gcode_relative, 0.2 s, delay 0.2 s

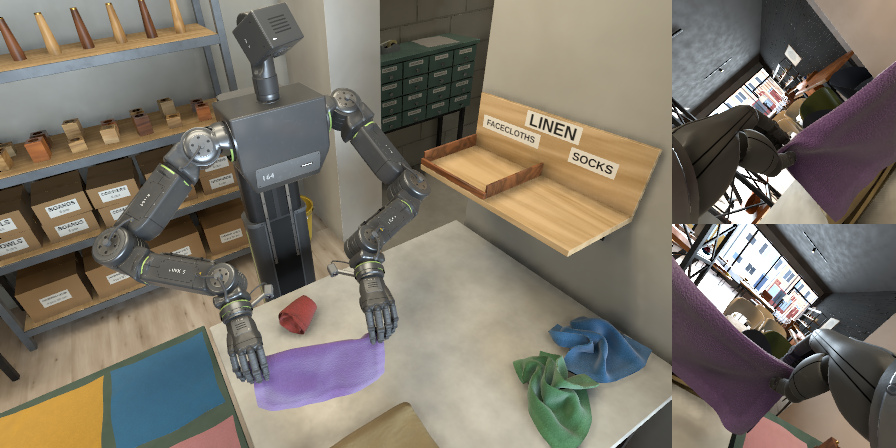R 582 -285 227, 49 -5 -87, 86 -10 50, 3, tips 15 31 104, 18 47 105, 4 47 105, -10 42 102, -24 44 92. L 635 -60 243, 49 -20 -85, -79 32 -53, 3, tips 14 -34 103, 18 -49 105, 4 -50 105, -11 -44 102, -23 -45 91. Base. Camera 1081 -342 907, -73 36 -58, 49 87 -8

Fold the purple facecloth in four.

T1 G91 G1 X0.2 Y-0.2 Z-18.5 A0.0 B0.0 C0.0 S0.5
T2 G91 G1 X0.1 Y-0.4 Z-19.2 A0.0 B0.0 C0.0 S0.1
